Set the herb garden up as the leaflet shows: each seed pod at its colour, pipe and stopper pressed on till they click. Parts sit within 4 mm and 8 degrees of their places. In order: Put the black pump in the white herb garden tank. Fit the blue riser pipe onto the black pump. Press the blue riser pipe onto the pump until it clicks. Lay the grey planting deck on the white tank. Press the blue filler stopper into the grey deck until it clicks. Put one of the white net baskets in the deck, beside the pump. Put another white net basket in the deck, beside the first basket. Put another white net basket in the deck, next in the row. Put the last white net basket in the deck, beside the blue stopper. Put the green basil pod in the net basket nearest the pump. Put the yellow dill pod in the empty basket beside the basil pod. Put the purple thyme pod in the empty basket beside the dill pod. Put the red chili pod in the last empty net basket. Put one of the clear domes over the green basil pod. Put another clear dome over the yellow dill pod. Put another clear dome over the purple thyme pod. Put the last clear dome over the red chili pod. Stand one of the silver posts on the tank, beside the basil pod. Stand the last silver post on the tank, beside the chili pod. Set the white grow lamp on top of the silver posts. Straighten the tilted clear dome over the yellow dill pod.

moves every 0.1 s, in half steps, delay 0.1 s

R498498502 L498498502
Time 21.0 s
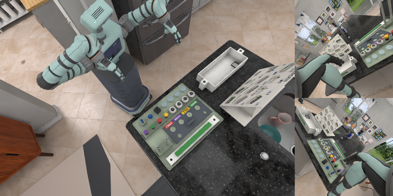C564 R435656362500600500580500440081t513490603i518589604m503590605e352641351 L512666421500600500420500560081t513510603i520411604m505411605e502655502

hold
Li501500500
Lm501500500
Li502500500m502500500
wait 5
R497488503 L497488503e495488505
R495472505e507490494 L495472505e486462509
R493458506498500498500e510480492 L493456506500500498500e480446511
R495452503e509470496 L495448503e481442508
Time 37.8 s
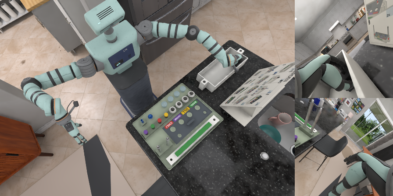C564 R388680291500600500543500410081t513490603i518589604m503590605e318652353 L632739422527595517427532440034t514486605i520439605m506439605e547679445

hold
Lt501487498i499507499m499507499
Lt500496500i500503500m500502500
Lt500501500i500499500m500499500
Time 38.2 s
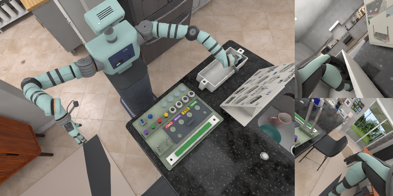C564 R388680291500600500543500410081t513490603i518589604m503590605e318652353 L632739422527595517427532440035t514486605i520439605m506438605e547679445

Lt500501500
Lt500502500i500499500m500499500
Lt500503500i500498500m500498500
hold
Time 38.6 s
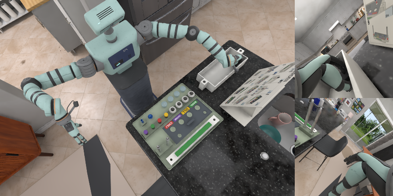C564 R388680291500600500543500410081t513490603i518589604m503590605e318652353 L632739422527595516427532440039t514488605i521436605m506436605e547679445

Lt500501500i500498500
L497494503i500499500
L497476503
L494456501
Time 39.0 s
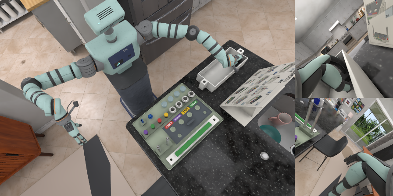C564 R388680291500600500543500410081t513490603i518589604m503590605e318652353 L632738422527595517427532440043t513490605i521434605m506435605e547679445

L485440499m500499500e503454512
L476430495t500499500e501448516
L472424494
L467430491500502502500t499499500i499499500
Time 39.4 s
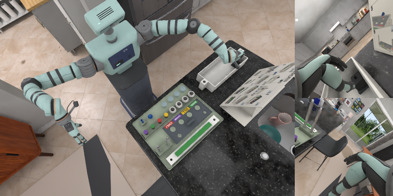C564 R388680291500600500543500410081t513490603i518589604m503590605e318653353 L628725420528595516427532440042t513489605i521434605m506434605e548669449

L445458475503512503500
L422486460503522505500
L412498452503528505500
L409500450503530505500
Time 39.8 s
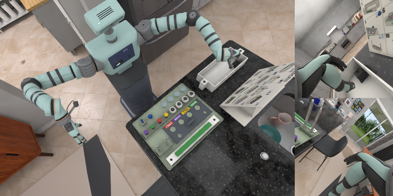C564 R388680291500600500543500410081t513490603i518589604m503590605e318653353 L615717413527595515419531450042t513489605i520434605m506434605e547661456

L409500450501530506500e495480507
L407502450501530506500e496482499
L407502450504530507500e497488495
L409500450504530507500e497492488
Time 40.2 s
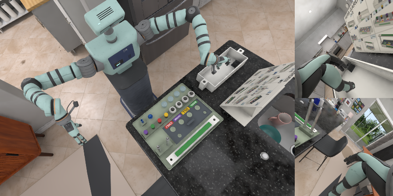C564 R388680291500600500543500410081t513490603i518589604m503590605e318653353 L595718401528596510409529471042t513489605i520434605m506434605e546656459

L409502450504530507500e496490482
L410502452504532507500
L412500453502534508500
L417500455502534508500
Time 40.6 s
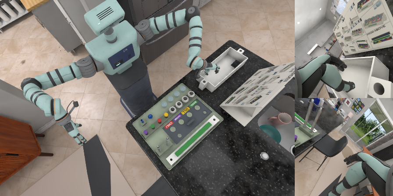C564 R388680291500600500543500410081t513490603i518589604m503590605e318653353 L575718390525597506403526495042t513489605i520434605m506434605e545654456

L418502454504534507500
L421502456503534505500
L421502458503536505500
L421500456504536507500
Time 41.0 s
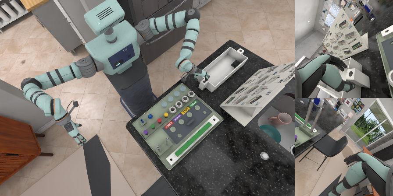C564 R388680291500600500543500410081t513490603i518589604m503590605e318653353 L557719379522597503405521521042t513489605i520434605m506434605e545654451

L417500455504534507500
L414502453501532506500e488496454
L412502453501532506500
L410500452502532508500
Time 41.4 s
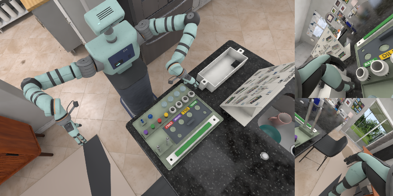C564 R388680291500600500543500410081t513490603i518589604m503590605e318653353 L538720368518598500413517546042t513489605i520434605m506434605e543653442

L412502452503530505500
L412502452503530505500
L412500452501532506500
L412500452501532506500
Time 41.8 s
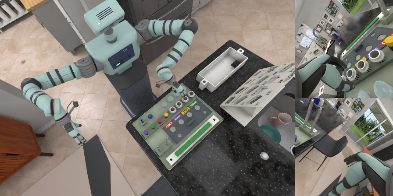C564 R388680291500600500543500410081t513490603i518589604m503590605e318653353 L518721356514599499425512566042t513489605i520434605m506434605e539654430

L412502452501530506500
L414502453501530506500
L412500452502532508500
L412500452502532508500
